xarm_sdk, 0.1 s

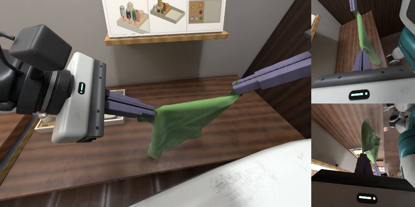R 272 -279 1131, 43 55 -72, -80 60 -2, 2. L 308 -62 1083, 8 -73 -68, -94 17 -29, 2. Base. Head -19 49. Camera 144 -25 1303, 62 -21 -75, -32 -95 0
right.set_servo_cartesian([272.4, -279.0, 1131.0, -178.7, 44.0, -126.2])
right.set_gripper_position(14)
left.set_servo_cartesian([307.7, -62.1, 1083.0, -156.5, -42.2, -116.3])
left.set_gripper_position(12)
base.move(0.0, 0.0, 0.0)
head.move(-18.8, 48.7)

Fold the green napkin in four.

right.set_servo_cartesian([273.7, -278.4, 1128.0, -178.6, 44.0, -126.1])
right.set_gripper_position(0)
left.set_servo_cartesian([308.6, -62.4, 1080.0, -156.5, -42.2, -116.3])
left.set_gripper_position(3)
base.move(0.1, 0.1, 0.0)
head.move(-18.7, 48.7)
